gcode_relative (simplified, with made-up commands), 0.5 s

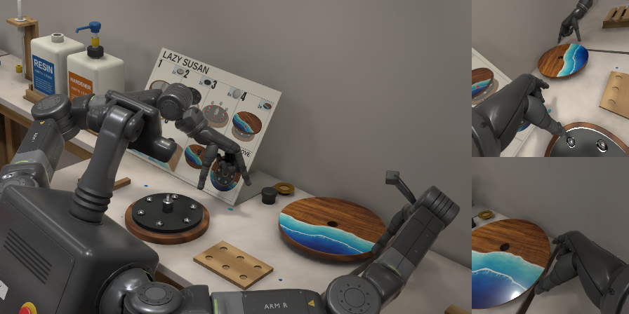R 762 -243 48, -14 48 -86, 96 27 -1, 72, tips 15 -12 123, 16 105 124, 6 44 74, -9 41 66, -21 39 60. L 583 92 92, -11 -30 -95, -85 52 -6, 69, tips 15 12 123, 15 -101 125, 7 -44 74, -10 -40 66, -21 -39 60. Camera -443 -940 890, 64 63 -45, 72 -69 7

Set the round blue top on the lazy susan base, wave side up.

T1 G91 G1 X0.1 Y-0.3 Z-0.2 A0.0 B0.0 C0.0 S71.4
T2 G91 G1 X33.3 Y-29.9 Z1.1 A-3.3 B3.1 C19.9 S69.7
